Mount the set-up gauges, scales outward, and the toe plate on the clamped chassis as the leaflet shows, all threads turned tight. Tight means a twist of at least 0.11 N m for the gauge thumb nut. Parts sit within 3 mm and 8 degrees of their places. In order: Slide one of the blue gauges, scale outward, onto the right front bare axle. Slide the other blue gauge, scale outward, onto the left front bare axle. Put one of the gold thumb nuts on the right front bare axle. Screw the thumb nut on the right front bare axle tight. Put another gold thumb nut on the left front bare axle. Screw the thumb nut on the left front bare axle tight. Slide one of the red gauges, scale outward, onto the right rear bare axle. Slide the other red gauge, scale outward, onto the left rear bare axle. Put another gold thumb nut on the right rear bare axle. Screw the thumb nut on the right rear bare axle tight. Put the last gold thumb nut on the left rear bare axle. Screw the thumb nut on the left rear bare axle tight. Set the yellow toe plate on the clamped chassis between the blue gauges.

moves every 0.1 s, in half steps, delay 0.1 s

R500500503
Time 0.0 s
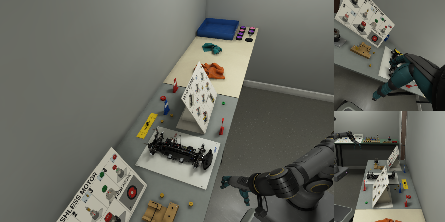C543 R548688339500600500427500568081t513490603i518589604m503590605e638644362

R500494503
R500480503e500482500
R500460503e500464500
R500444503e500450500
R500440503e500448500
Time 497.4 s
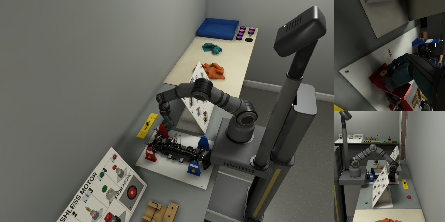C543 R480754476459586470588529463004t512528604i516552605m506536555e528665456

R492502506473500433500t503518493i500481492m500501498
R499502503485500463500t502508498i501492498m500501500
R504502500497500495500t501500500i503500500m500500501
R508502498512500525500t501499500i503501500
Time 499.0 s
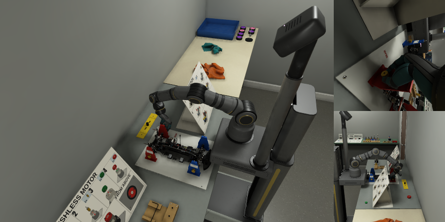C543 R479754477477590463592508461004t511528604i514552604m506537554e525675462

R500502500493500486500t500501500i500499500m500500501
R506502499506500517500t500499500i500501500m500500502
R512500497518500542500t500499500e518402445
R514502496526500559500t500498500i500501500
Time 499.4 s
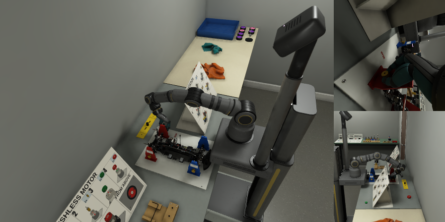C543 R480754477478590463592507461007t511526604i513554605m506536555e524679464

R514502496529500570500t500498500i500502500
R513504498528500569500t502507499i500496499m499500506
R511504499526500554500t503516495i502487496m500500504
R507502501t503520493i502483494m500501500
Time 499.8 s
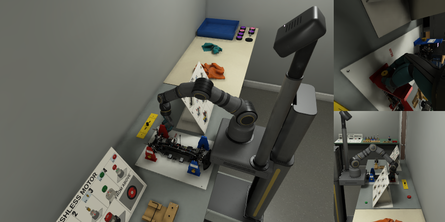C543 R480754476442578477580549466007t512526604i513554604m505536559e532658454

R504500503498500490500t502519493i502484494m500500497
R500498504481500456500t503521492i503482493
R494496507471500430500m500500497
R493496508466500419500
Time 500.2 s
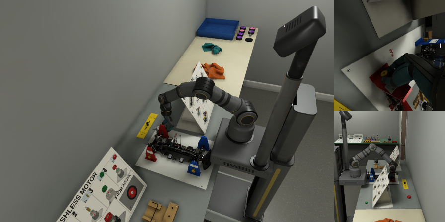C543 R480754476453584473586537464005t512527604i514552604m505536556e530661455

R492500506469500426500m500500498
R494502505478500444500t502515495i501488496m500500499
R499502503491500476500t500504499i500496499m500500501
R505502502503500507500t500499500i500500499
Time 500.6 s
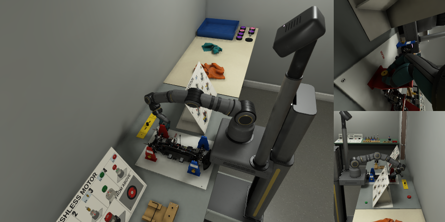C543 R479754476484590460592499461005t511527604i514553605m505537555e524682465

R511500499514502535500t501498500i501501500
R513502498524500555500t501498500i501501500
R514502496527500567500t501498500i500502500
R514502498531500570500t501499501i498500501m500500507
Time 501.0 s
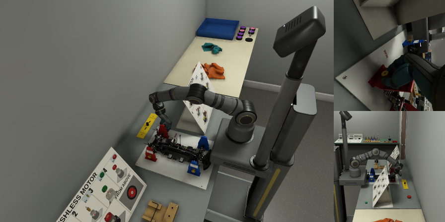C543 R480754476458586470588530463009t512524604i514555605m505537556e528664457

R513502498526500559500i498499501
R509502500518500538500i499497500
R504502503503500501500t501506499i501495499m500500501
R498498505486500467500t502515496i502487496m500500498
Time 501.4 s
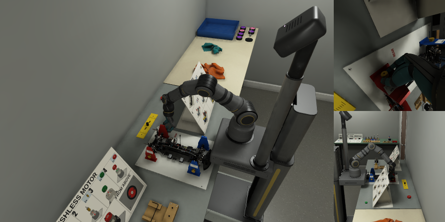C543 R481754476436574480576556468009t512523605i513554605m506537562e535653453

R494496505475502437500t500504499i500497499m499500500
R490498507467502421500t501512497i501490497m500500499
R489500505469500424500t503519493i503482493m500500497
R491502504475500437500t503519493m500500498
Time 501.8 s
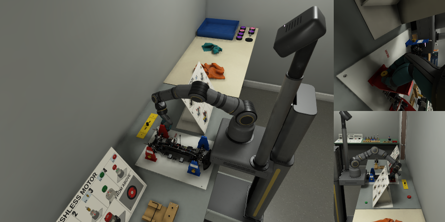C543 R480754476471589465591514461005t512527604i513552605m505537560e526672460

R496502502486500467500t501507498i501493498m499500500
R503502501499500498500t500498500i500501500m500500502
R508502498512500530500t500497500i500502500
R510502498519500551500t501497500i500502500e527390441
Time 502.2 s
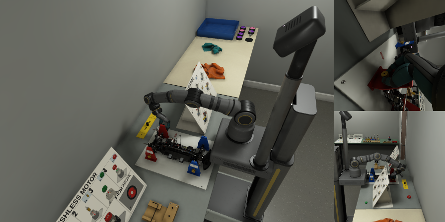C543 R480754477481590462592503461007t511525604i513553605m505537561e524681465

R512502497526500565500t501497500i500502500
R512502497529500570500t501500500i500499500m500500501
R512502497527500562500t501503500
R511504499522500547500t502512497i502489497m500500499
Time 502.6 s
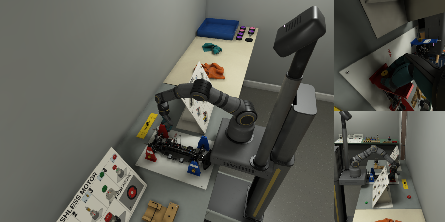C543 R480754476447581475583543465010t512523604i513555605m505537562e530661455

R505502502509500514500t502519494i503482493m500500497
R502498504492500477500t502521492i503480492
R494496507478500444500t503521492m500500497
R490498507468502422500t503521492m500500497
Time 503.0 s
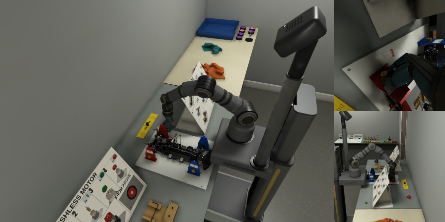C543 R480754476443579477581549466005t512526604i513550604m505537559e534654453

R488500508469502420500
R487502506472500431500m500500497
R491504504480500452500
R496504502488500475500
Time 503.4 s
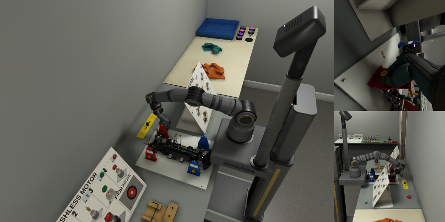C543 R479753476481590462592503461004t512528603i513552605m506537556e524676462

Rt504519493m500500498
hold
hold
R504506500503500507500t503514495i503485494m500501499
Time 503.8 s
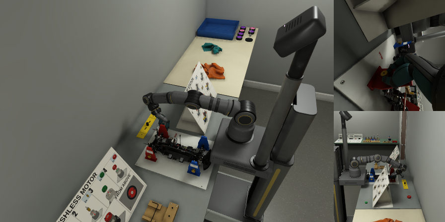C543 R479753476487590459592496461004t512528603i513552605m506537554e523685466

R506506499509500520500t501505499i501495499m500501500
R511506499518500538500t500499500i500501500m500500501
R513504498523500553500
R514504496527500567500t500499500i500501500
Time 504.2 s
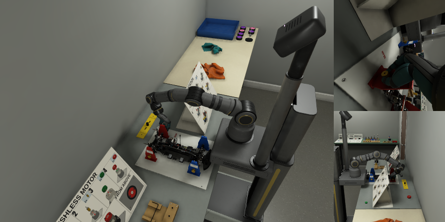C543 R480754477473590465591512461008t512525604i513554605m506537554e524676462

R514502496529500570500t501503500i500498500m500499508
R513504498526500561500t502512497i502489497m500499506
R509504500520500542500t503520493i503481493m500500502
R505500502504500505500t502522492i503480492m500500497
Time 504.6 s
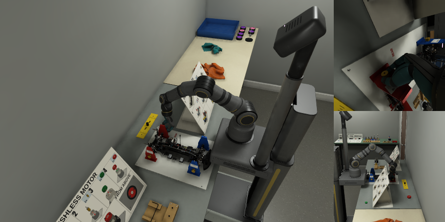C543 R480754476437575479577555467006t512526604i514552605m506536559e535653453

R502496504490500469500t503523492
R496496506475502439500m500500497
R493496508468502422500
R491500509468500422500m500500498
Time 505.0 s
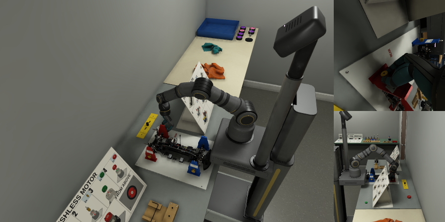C543 R480754476459586470588529462005t512526604i513551605m506536556e528664457

R492502506473500433500t502520492i503483493
R497502504485500463500t501509497i501492497
R503502501497500495500t500499500i500499500m500500501
R506502499510500526500t501499500i500501500
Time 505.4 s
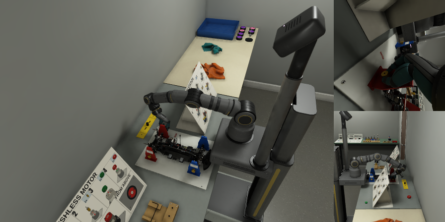C543 R480754476484590460592500461006t511526604i513553605m506536555e524681465

R510502498520500548500t501498500i500501500e524394442
R512502497527500562500t501498500i500502500
R512502497530500572500t501501500i500501500m500500505
R513502498528500564500t501510498i501491498
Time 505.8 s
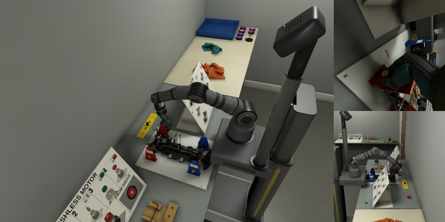C543 R480754476453584473586537464010t512523604i513555605m506536557e530661455

R511504499524500551500t503519494i503482494m499501502
R507502501509500518500t503522492i504479492m499500498
R503498505493502481500
R497496508477502447500t502522492m500500497
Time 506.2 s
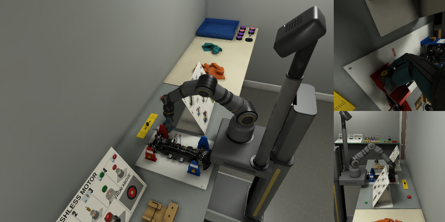C543 R480754476439576478578553467005t513526604i519551605m505536558e535654453

R494496510469500424500t502522491i497481491
R492498511468500418500i496480491m500500497
R493500508472500427500t503521492
R496502506482500453500t502512497i497487495m500500499
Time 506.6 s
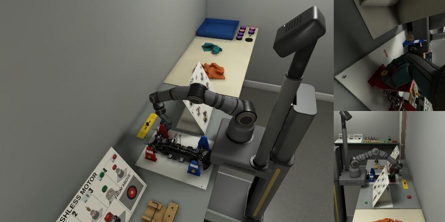C543 R479754476472589465591514461004t512527604i518552605m505536555e526669459

R501502502495498485500t501500500i502498500m500500501
R506502499508500516500t501499500i503500500m500500502
R510502498517500541500t501498500i503501500
R513502498524500560500t501498500i502501500
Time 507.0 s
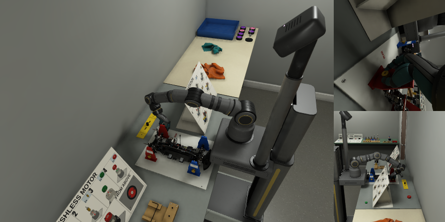C543 R479754476474590464591511461008t512525604i520554606m505536556e525674461

R514502498528500569500t501498500i502502500
R514502498529500566500t501500501i495500500m500500506
R511502499526500554500i492498499e549424468
R507502501515500528500t500500501
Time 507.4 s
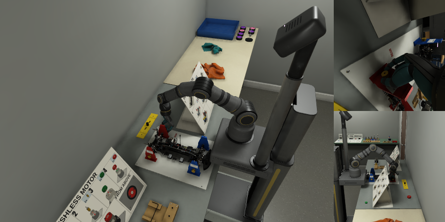C543 R480754476443579477580548466010t513523605i518555606m505536559e532658455

R504500503498500492500t500505499i497497499
R498498505482500458500t501514496i501489497m500501499
R492498506471500430500t502522492i503482493m500500497
R490498507466500419500t503524491i504480492
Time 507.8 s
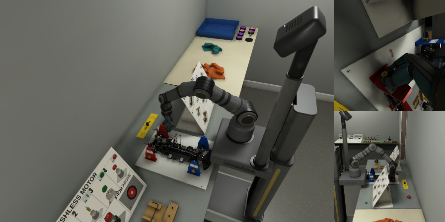C543 R480754476448582475583542465006t512525605i513552605m505537561e533656454

R489500505469500426500i503480491m500500497
R494502505478500444500t502516495i499485494m500500499
R500504500491500476500t501503499i492499499m500500501
R506504495502500508500t502496501i493508502
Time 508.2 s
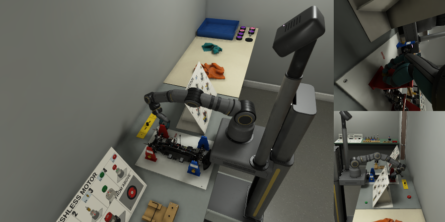C543 R479754478484591461592500461000t509529603i520544603m505536558e524680464

R507500486513500538500t503496501i496509502
R509500482520500557500t502497500i497510502
R509500482525500568500t501497500i498509502
R507502481527500571500t501503500i497505503m500500503
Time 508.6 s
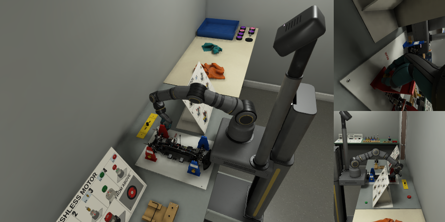C543 R481754478464588469589524462005t512524604i516547603m505536560e526670460

R505502482525500561500t501507499i497505502
R503502483517498541500t502515496i499496499m500500499
R497500484501498502500t503522492i501488494
R493498486485498467500t502522492i501486494m500500497
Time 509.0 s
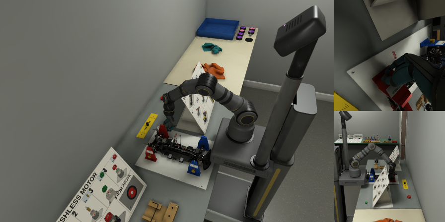C543 R481754478437575481576556468000t515531603i516547603m505536560e536653454

R488496488471500439500m500500497
R486498489465500421500
R487500491466500423500t499514494i500496498m500500497
R486500489473498438500t499510496i500499500
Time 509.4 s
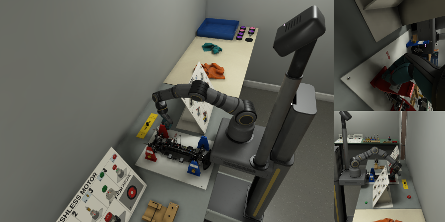C543 R480754478466589468590520461000t516533603i515541601m505536557e528665458

R491502486485498469500t498506497i499503501m500500499
R497502484497498499500t498496500i499511503m500500502
R503502483510500531500t497488501i498517504m500500504
R507502481519500551500t497486502i498519505m500500503e526388437
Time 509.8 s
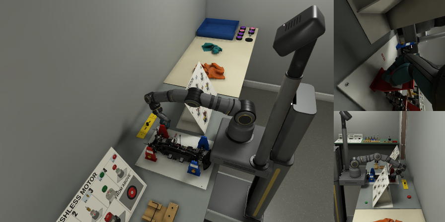C543 R480754478479590463592506461000t516530603i515541600m505536558e525677464

R509502482526500565500t496486502i497523506m500500502
R509504482529500570500t498500501i497517506m500500503
R509506482525498563500t499505500i497513505
R507506481520498548500t500513498i498506503m500500501
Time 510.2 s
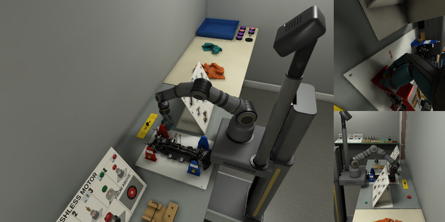C543 R480754478443579478580548465005t513522605i515542601m505536562e533656454

R501504484506498513500t502519494i500498500m500500498
R498500487490500478500t503523491i501492497m500500497
R493498490476500445500
R489498490467500425500i501492497m500500497
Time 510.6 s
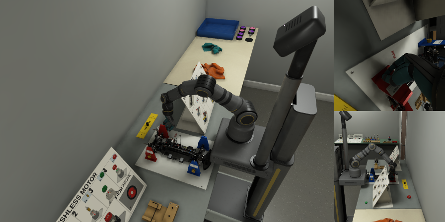C543 R481754478443579478580548465000t516532603i515540601m505536559e534655454

R485498492465498421500t500516494i501494498
R484500490470498432500t499512496i500497499m500500497
R488502488480498452500t498508497i499501500
R491502486488500475500t498504499i499504501m500500497
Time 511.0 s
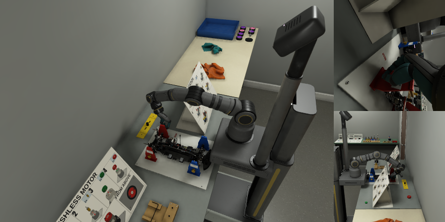C543 R480754478481591462592503461000t516533603i515540601m505536556e525676463

R495502485t498501499i499506502
Rt498501500i499506503m500501499
hold
Rt498505499i499503502
Rt498503499i499505502m500500501
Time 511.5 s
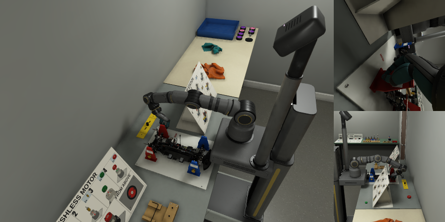C543 R480754478488591459592495461000t516532603i515540601m505537554e524686467

Rt497496500i498511503m500499504
Rt497488501i498518504
Rt497486501i498521504m500498504
Rt497486501i497524505m500499503
Rt498493500i496527505m500501504
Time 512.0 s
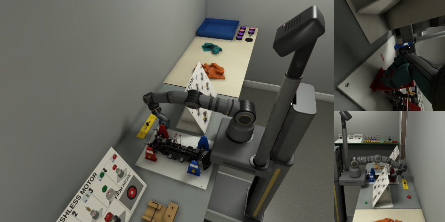C543 R480754478488591460592495461005t514521604i516542600m505535559e524686467

Rt499498500i495530505
Ri495534504
Ri494537504
Ri494540503
Ri493543502
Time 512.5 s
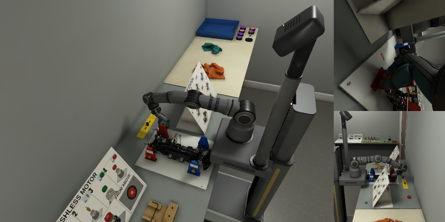C543 R479754479487591460592496461011t512517604i515545601m505537562e524686468

Ri493546500
Ri492549499
hold
Ri493549498
hold
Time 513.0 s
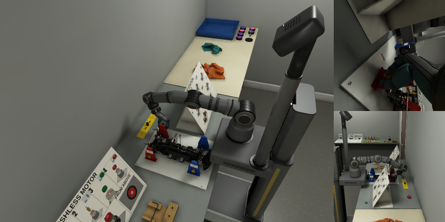C543 R479754479487591460592496461012t512517604i514546602m505537562e524686468

Ri493548498
hold
hold
hold
hold
hold
hold
hold
Ri494548498
hold
hold
hold
hold
hold
hold
hold
hold
hold
hold
hold
hold
Ri493548498
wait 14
R505502482
R505502487
R504502494
R504502500
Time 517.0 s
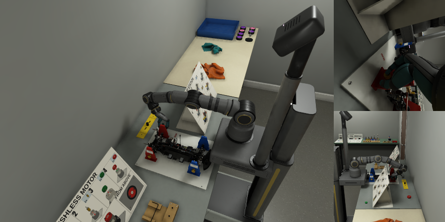C543 R479754480487591460592496461013t512517604i514548602m505537562e524687469

R505504502
R504504500t500499501i496540496
R501500506t500499500i502487502
Ri504473504
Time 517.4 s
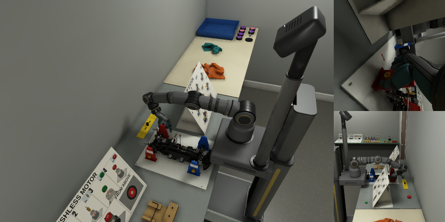C543 R479754480488590459592495461036t512517605i509593601m505537562e524689470

Ri503475503
Ri502487500
Ri501495500
hold
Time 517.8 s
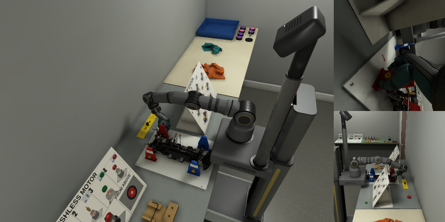C543 R479754480488590459592495461022t512516604i512565605m505537562e524689470

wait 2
R501498497
R501498493
R500498487
R502498481
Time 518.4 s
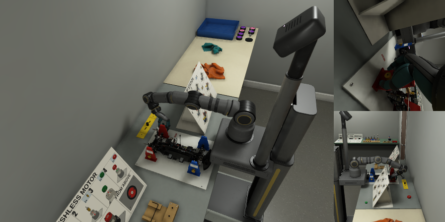C543 R479754480488590459592495461021t512516604i513563605m505537562e524688469

R503500483
R503500488
hold
hold
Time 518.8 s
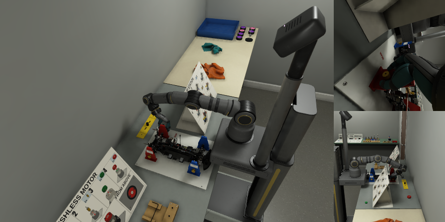C543 R479754477488590459592495461021t512516604i513563605m505537562e524686467

hold
R503498501504500509500t500501500i500498500
R504498500508500523500t500502500i500497500
R508498498517500541500t501509499i501490499m500500498
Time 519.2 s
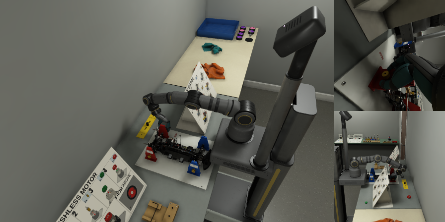C543 R479754477487590459592496461021t512516604i513563605m505537562e524685466

R512498497524500555500t500499500i500499500m500499500
R514500496529500566500t501508499i501492499m500500499
R514502496531500570500t500500501i500500501m500500501e557386447
R513502498526500561500t500502501i499497501
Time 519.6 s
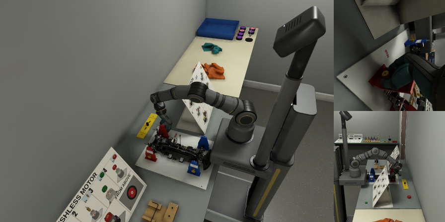C543 R480754476454584472586535463011t513522604i514555605m505536561e531659455

R509502500520500542500t499502501i499497501
R504500503503500505500t500504500
R500498504488500470500t500502499i500496499
R494496505475500439500t500508498i501491497m500500499
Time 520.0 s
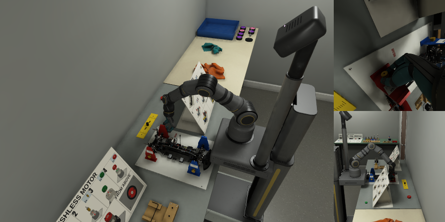C543 R480754476437575480576556468009t513524605i513553606m505537562e536653453

R490496507468500422500t501514496i503485495m500500497
R490498507468500422500t503520493i504480492
R490502507474500435500
R495504504t501508498i498490497m500500501
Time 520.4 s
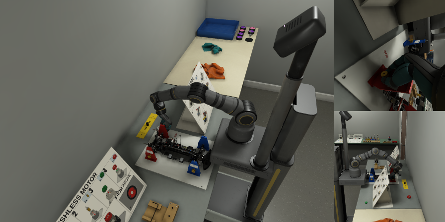C543 R480753476475590464592510461005t512527604i520551606m505537560e524677463

R501504502498500496500t500498500i491500499
R506502493508500527500t502497501i492506501
R507500486519500551500t502497501i496506501
R508500483526500565500t501497500i498507501
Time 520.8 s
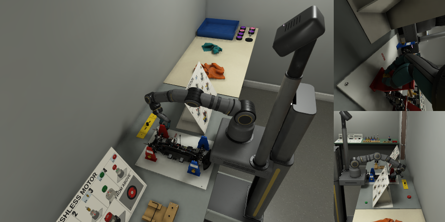C543 R480754478480591463592505461005t511525604i515548604m505537561e524678464

R508502483530500572500t501501500i498504501m500500502
R506502484527498567500t501507499i499499500m500500501
R504502485520498552500t502516496i500491497m500500499
R500500487507498519500t503522492i502483492m500500497
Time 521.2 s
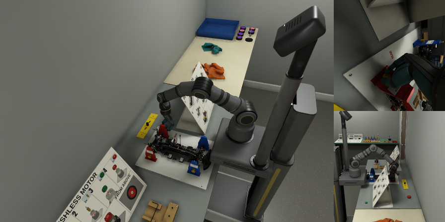C543 R481754478444580477581547465005t512525604i515548604m505537562e533657455

R496498486491500482500t502522492i502482492
R493496490478500449500t501520492i502483492m500500497
R488496493468500427500t498515494i500485493m500500497
R486496493465500421500t498510496i500489495
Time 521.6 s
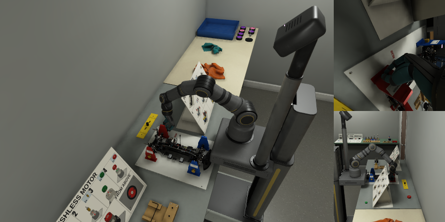C543 R481754478447581477583544465000t517531603i516547604m505537559e533657455

R484496490470500432500t498507497i500493497m500500497
R489498490480500457500t498505498i500494497m500500499
R492500488492500488500t497499500i499501500m500500502
R498498486505500520500t497491501i498509501m500498504
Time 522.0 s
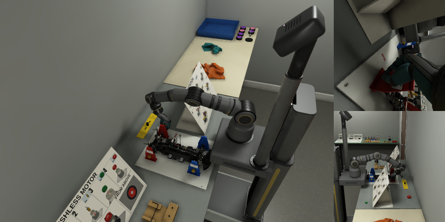C543 R480754478484591462592500461000t516531603i515547604m505537555e524680465

R501500484517500545500t497488501i498512501m500500505e518400445
R505500482523500562500t496487502i497514502m500501505
R507502481527500571500t496489501i497515502
R507502481526500569500t499505500i498509502
